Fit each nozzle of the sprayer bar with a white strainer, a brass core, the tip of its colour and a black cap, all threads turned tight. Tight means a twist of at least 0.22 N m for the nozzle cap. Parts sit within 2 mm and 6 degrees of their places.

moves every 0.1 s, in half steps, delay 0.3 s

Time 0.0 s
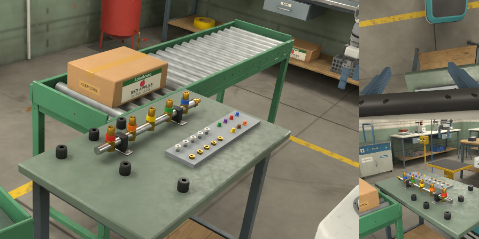C526 R655640632500600500438500422110e659549544

hold
B502500500
B508500500
B516500500
B524500500
B531500500
B538500500
B543500500
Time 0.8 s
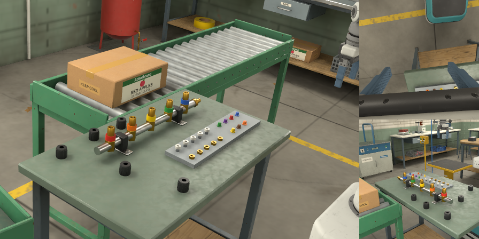C526 R650640636500600500438500422110e654549548

B547500499
B550500499
B551500499
B550500499
B548500499
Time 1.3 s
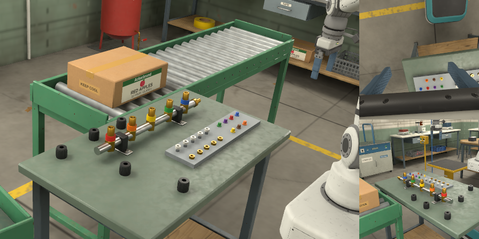C526 R631640650500600500438500422110e636549563

B545500499
B541500499
B535500499
B529500499
B521500499
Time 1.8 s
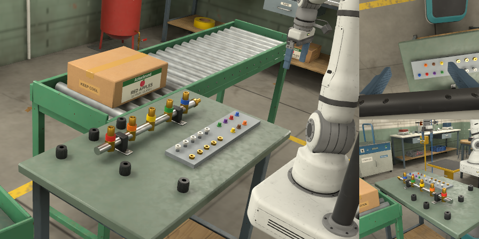C526 R612640666500600500438500422110e617549579

B512500499
hold
hold
hold
hold
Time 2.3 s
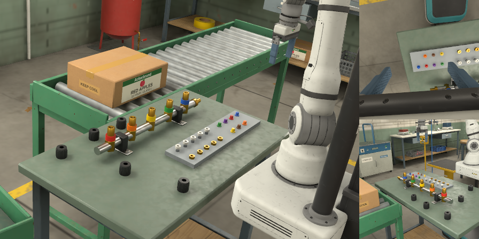C526 R604640672500600500438500422110e609549584

R485514495500500500460 B500500500
R468528488500498500460
R450546482500498500460
R438560477
R429568474500498500460
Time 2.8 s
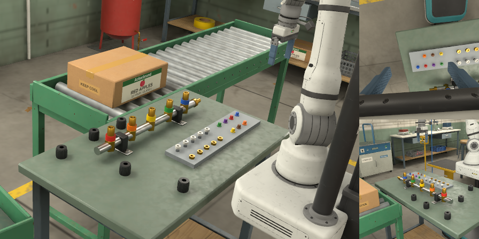C526 R601643671500600500438500421110e609549585

R425570472500498500460
R425570472500498500460
R428570472498498501460
R429572474500498503465
R429574474
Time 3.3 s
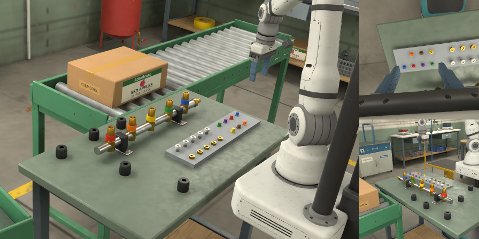C526 R583660664501600500439501420065e603550589

R428572472
R429572474500498500500
R431576475
R432576474
R436576476501498502500
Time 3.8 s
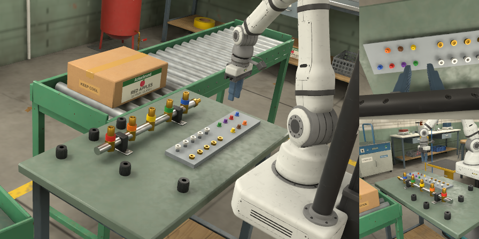C526 R564680656501600500440500420030e593555598

R445572479
R463558488498498501500
R481540493498498501500
R493520495
R497506497
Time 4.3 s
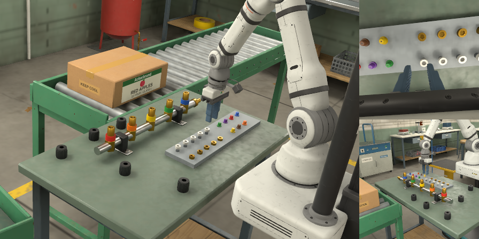C526 R549699651501600500442500419030e578563608

hold
hold
R502510499
R502518496
R500522497
R500518500
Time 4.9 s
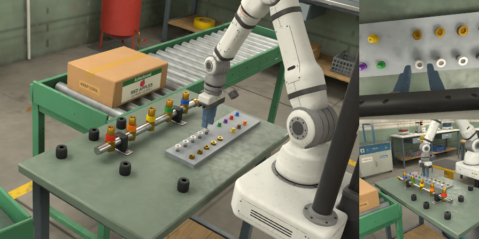C526 R547702650500600500442500419030e576565610

R500512500
R500506500
R500504500
hold
hold
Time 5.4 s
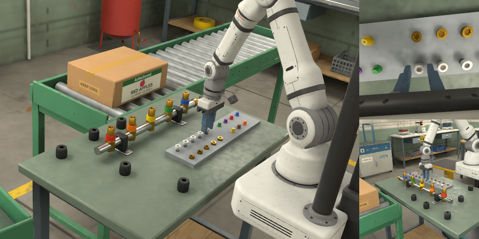C526 R548707650500600500442500419030e575567613

R500498500500500500482
hold
hold
hold
hold
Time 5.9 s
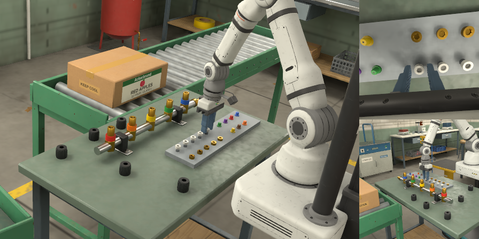C526 R548707650500600500442500419024e575568613

hold
R500496500
R502478499
R500458503
R492446515
R482444531
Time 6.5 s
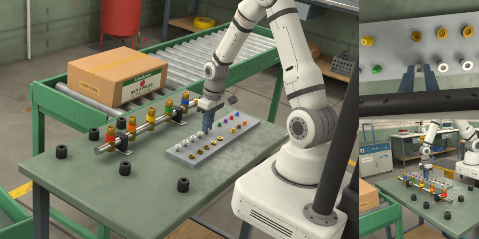C526 R548706650500600500442500419018e575567612

R472444551
R465444563
R460446570
R460448572
R460452575
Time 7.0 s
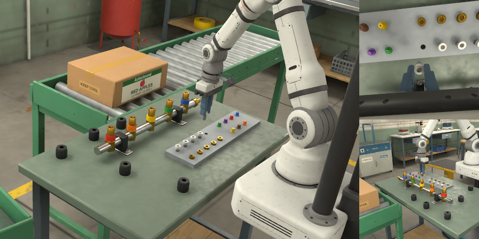C526 R542691660500600500442500418018e578564609

R460456575
R460464572
R463472567
R472488551
R481502533
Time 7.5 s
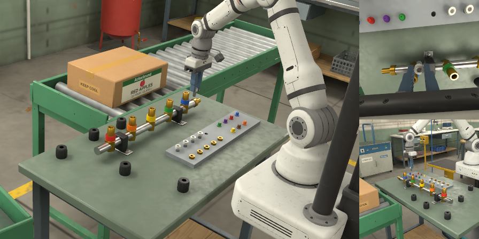C526 R531678680500600499442500419018e575569615

R492506515
hold
hold
hold
hold
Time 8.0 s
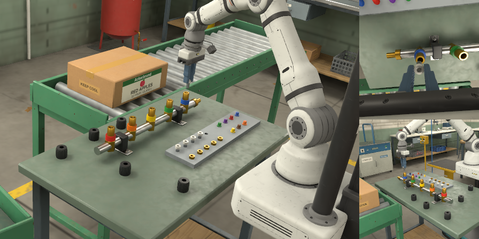C526 R527678688500600500442500419018e572574620

R497500497
R496502495
R497506497
R499510498
R500512500
R502512499
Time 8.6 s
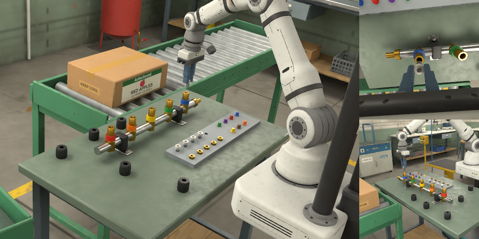C526 R526678687500600500442500418018e572574620

R502510499
R500510500
R500512500
R500512500
R500510500
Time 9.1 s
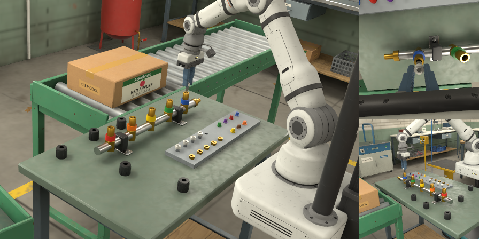C526 R526681687500600500442500419018e571575621

R500510500
R500510500
R502510499
R502512499
R500512500
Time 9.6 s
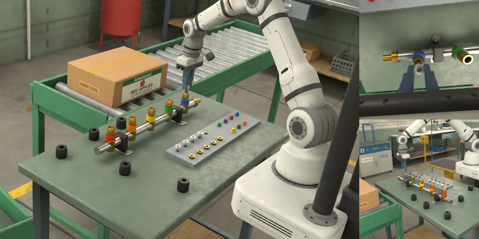C526 R526684687500600500442500419018e570576622

R500512500
R500510500
R500510500
R500510500
R500510500
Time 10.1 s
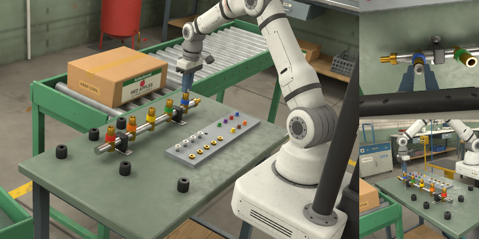C526 R526688687500600500442500419018e570578623

R500500500
hold
hold
hold
hold
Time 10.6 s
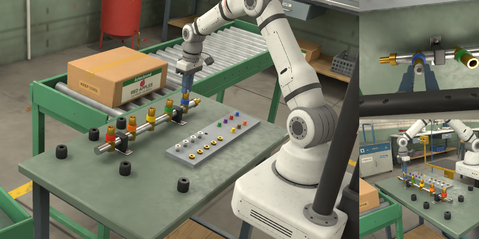C526 R526688687500600500442500419018e570578623

hold
R500500500500500500511
hold
hold
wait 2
R500490500
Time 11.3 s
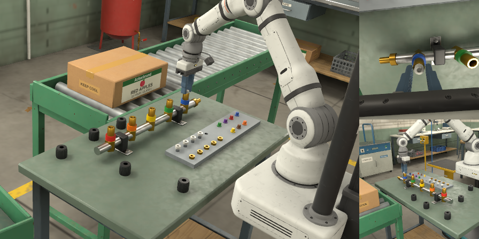C526 R526688687500600500442500419029e570578623

R500478500
R509472489
R523474469
R537488449
R550504432
R558518423
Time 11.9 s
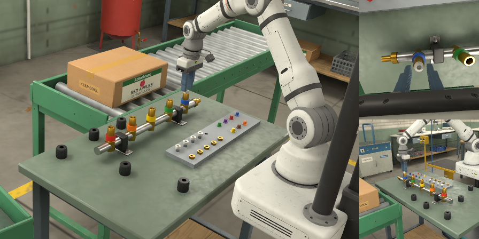C526 R527684685500600500442500419029e572574620

R559526422
R556530422
R556534422
R556538424
R556542427
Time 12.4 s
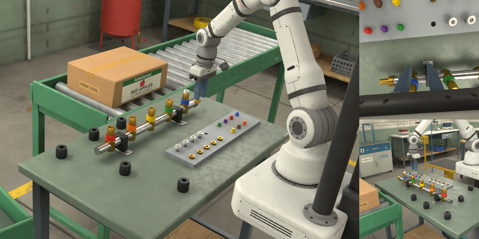C526 R541687667500600500442500419029e579564610

R551544431
R547548435
R534544451
R522538470
R511526488
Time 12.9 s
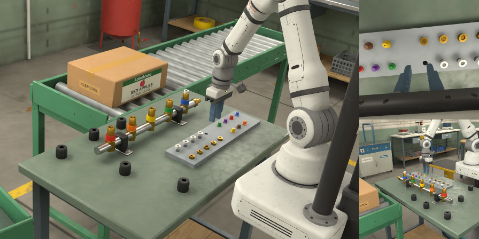C526 R556698647500600500442500418029e583561606

R505510496
hold
hold
R500502500
R499510498
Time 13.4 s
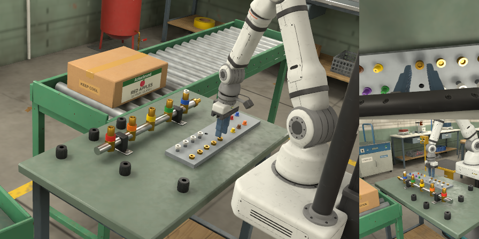C526 R560705641500600500442500419029e581562608

R499516498
R499518498
R500516500
R500512500
R500508500
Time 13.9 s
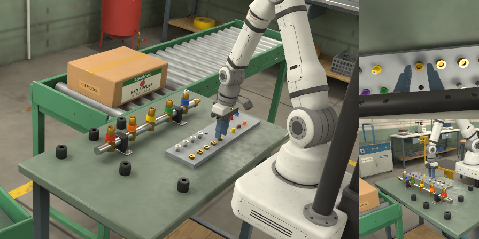C526 R560708641500600500442500419029e580564610

hold
hold
R500500500501500502483
hold
hold
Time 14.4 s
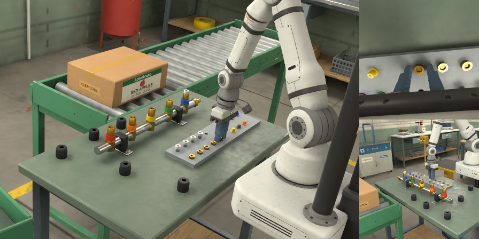C526 R560710641500600500442500419029e579565612

hold
hold
hold
R502496499
R502480499
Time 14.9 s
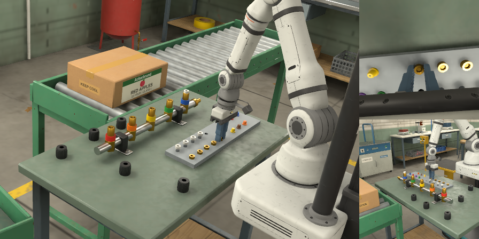C526 R560710641499600500442500419018e579565612

R498462501
R489450515
R476446534
R463446551
R453448562
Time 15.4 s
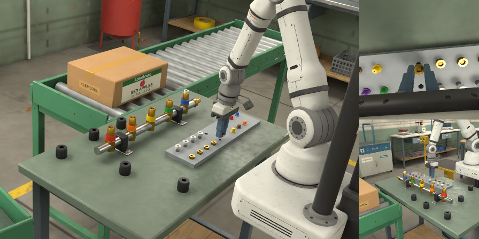C526 R559703642499600500442500419018e582561607

R447450570
R445454574
R445460574
R445464574
R445466577
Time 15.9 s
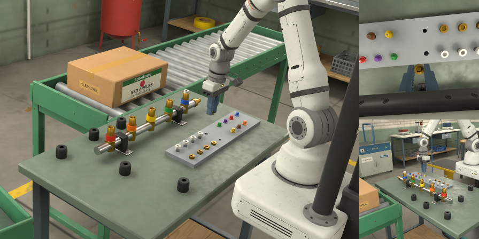C526 R547690659500600500442500419018e581562607

R445470577
R445478574
R450488568
R464502550
R478512530
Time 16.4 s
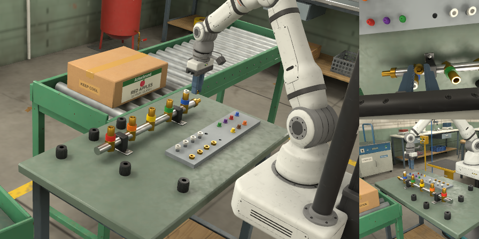C526 R532681679500600500442500419018e575570616

R491510514
hold
hold
hold
R500500500
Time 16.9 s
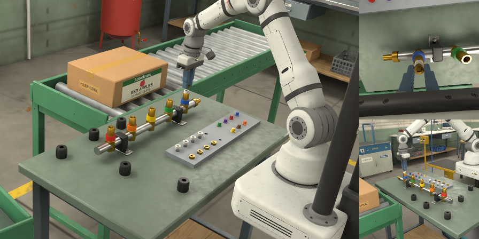C526 R526683687500600500442500419018e571575621

R500504500
R500508500
R500510500
R500510500
R500510500
R500510500
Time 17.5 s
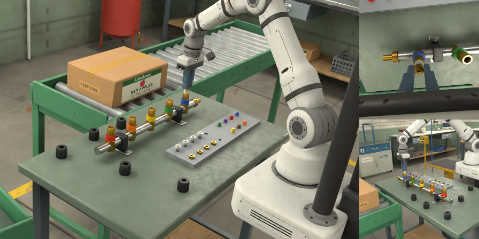C526 R526684687500600500442500419018e571576622

R500512500
R500510500
R500500500
hold
hold
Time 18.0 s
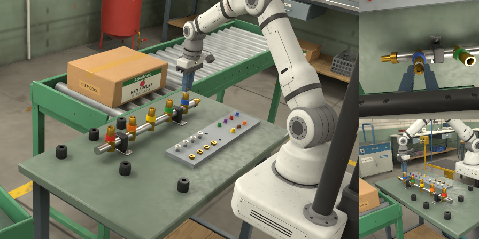C526 R526686687499600500442500419018e570577622

hold
hold
hold
R500500500500500500510
hold
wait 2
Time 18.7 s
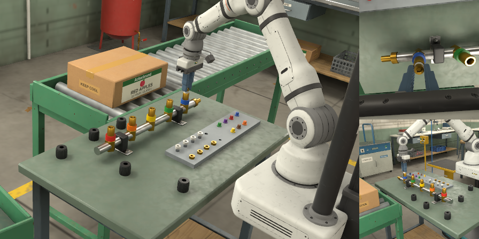C526 R526686687500600500442500419018e570577622

R502496499
R502486499
R506474500
R522472504
R545476509
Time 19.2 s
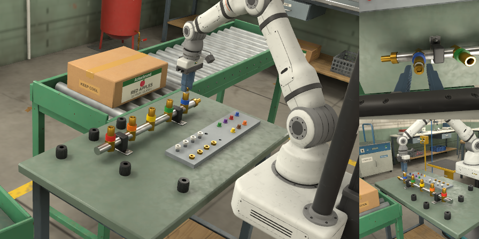C526 R526685687500600500442500419028e571576622

R571490512
R588506513
R595518515
R595526515
R595530515
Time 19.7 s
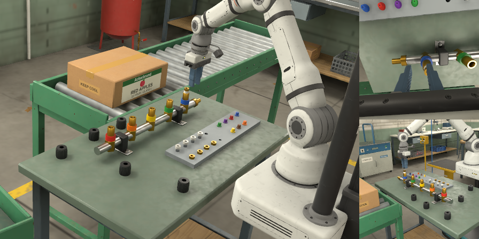C526 R538681689499600500442500419028e578572621

R594534516
R591540516
R587546514
R577550512
R566554509
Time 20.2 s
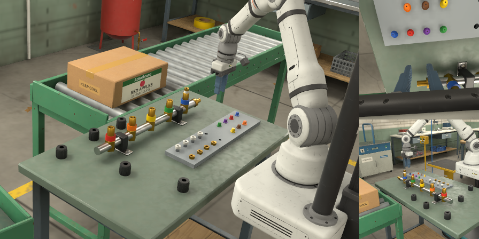C526 R563688693499600500442500419028e589572626

R542548506
R521538503
R507520502
hold
hold
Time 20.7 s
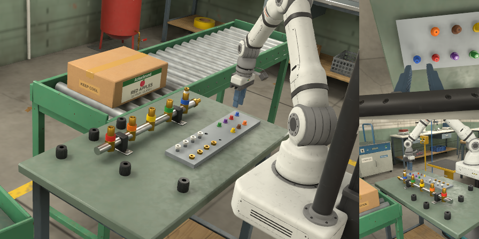C526 R580702696499600500442500418028e595577633

hold
hold
R497512500
R497522500
R498526501
R498522501
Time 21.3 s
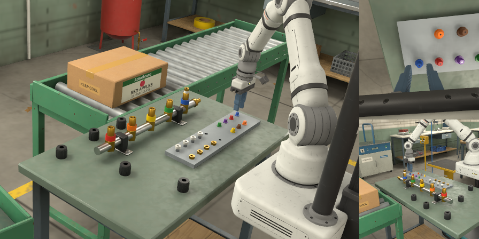C526 R580703696500600500442500418028e595578633

R500516500
R500508500
R500504500
hold
R500500500500500500479
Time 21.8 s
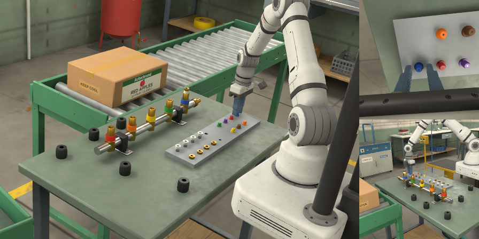C526 R580709696500600500442500418028e594581636

hold
hold
hold
hold
hold
